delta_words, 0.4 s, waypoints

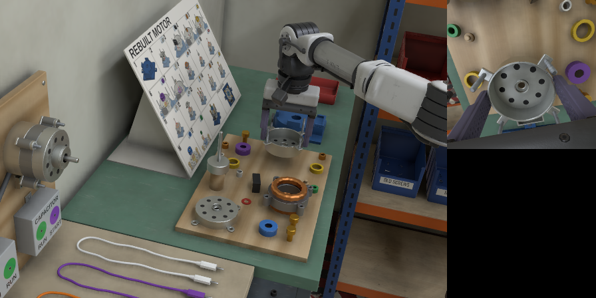R 186 660 1136, 0 100 0, -98 0 20, 81. Camera 737, 4 53 85, 100 -8 0

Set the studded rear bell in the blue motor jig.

R right 17 up 17 away 62 cw 35 close 8
